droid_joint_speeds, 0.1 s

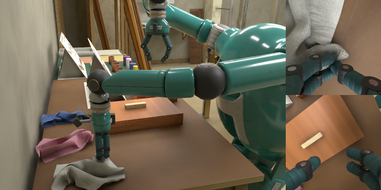R joints 117 65 -65 114 117 -101 -71, 381 -132 271, 0 -1 -100, -86 50 0, 37, tips 0 -27 146, 12 27 147, -12 27 147. L joints 98 31 -75 46 -91 85 -57, 638 120 32, 2 1 -100, -5 -100 -1, 0, tips 0 4 146, 12 -6 146, -12 -5 147. Torso joints 453. Base. Camera 716 874 502, -25 -90 -34, -96 27 0

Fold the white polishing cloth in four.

[0.00, 0.00, 0.00, 0.00, 0.00, 0.00, 0.00, 0.71, 0.000, 0.000, 0.000, 0.000, 0.000, 0.000, 0.000, 0.000, 0.000, 0.08, 0.08, 0.02, 0.12, 0.03, 0.09, 0.06, 1.00, 0.000, 0.000, 0.000, 0.000, 0.000, 0.000, 0.000, 0.000, 0.000, 0.000, 0.000, 0.000, 0.00]
